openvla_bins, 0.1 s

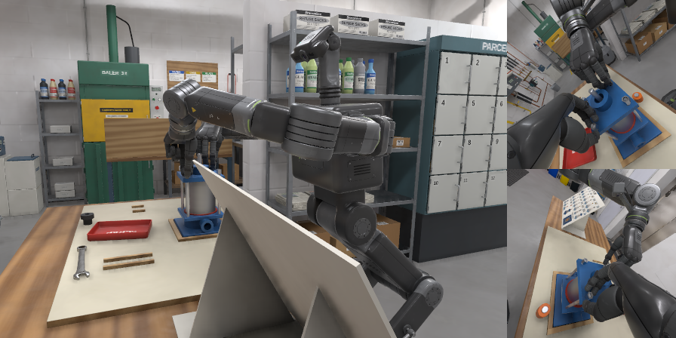R -123 -11 1053, -3 100 7, -16 7 -98, 15, tips 15 32 124, 23 62 126, 6 62 125, -9 40 64, -21 39 58. L -173 7 938, -3 97 25, 28 24 -93, 13, tips 14 -33 124, 25 -62 125, 6 -59 125, -9 -40 59, -22 -40 54. Base. Camera 343, 1 -99 -16

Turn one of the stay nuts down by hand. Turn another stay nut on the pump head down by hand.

127 128 127 128 97 123 36 128 128 128 128 127 128 128 127 128 128 128 129 128 128 129 129 128 128 129 97 123 32 129 128 128 127 128 128 129 126 129 127 128 130 129 128 130 128 128 128
